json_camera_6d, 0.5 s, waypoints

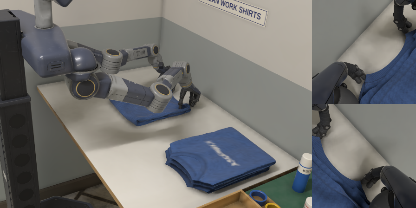R 148 6 1848, -16 91 39, 70 -17 69, 69, tips 15 5 125, 24 88 126, 6 88 125, -10 40 66, -21 39 59. L 43 -76 1985, -19 88 43, -92 -1 -39, 71, tips 15 -4 124, 24 -89 126, 6 -90 125, -10 -40 66, -21 -39 59. Base. Camera 1692, 7 -88 -47
{"right": {"position": [0.148, 0.006, 1.848], "rotation": [-0.691, -0.384, 0.613, 0.705, -0.168, 0.689], "gripper": 0.069, "thumb": [0.015, 0.005, 0.125], "index": [0.024, 0.088, 0.126], "middle": [0.006, 0.088, 0.125], "ring": [-0.010, 0.040, 0.066], "little": [-0.021, 0.039, 0.059]}, "left": {"position": [0.043, -0.076, 1.985], "rotation": [0.335, 0.466, -0.819, -0.923, -0.014, -0.386], "gripper": 0.071, "thumb": [0.015, -0.004, 0.124], "index": [0.024, -0.089, 0.126], "middle": [0.006, -0.090, 0.125], "ring": [-0.010, -0.040, 0.066], "little": [-0.021, -0.039, 0.059]}, "base": [0.000, 0.000, 0.000]}

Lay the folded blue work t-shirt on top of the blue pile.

{"right": {"position": [0.147, 0.008, 1.848], "rotation": [-0.691, -0.385, 0.612, 0.703, -0.162, 0.693], "gripper": 0.057, "thumb": [0.015, 0.014, 0.125], "index": [0.024, 0.078, 0.126], "middle": [0.006, 0.078, 0.125], "ring": [-0.010, 0.040, 0.066], "little": [-0.021, 0.040, 0.059]}, "left": {"position": [0.041, -0.073, 1.985], "rotation": [0.336, 0.470, -0.817, -0.921, -0.021, -0.390], "gripper": 0.058, "thumb": [0.015, -0.015, 0.124], "index": [0.024, -0.080, 0.126], "middle": [0.006, -0.080, 0.125], "ring": [-0.010, -0.040, 0.066], "little": [-0.021, -0.039, 0.060]}, "base": [0.000, 0.000, 0.000]}
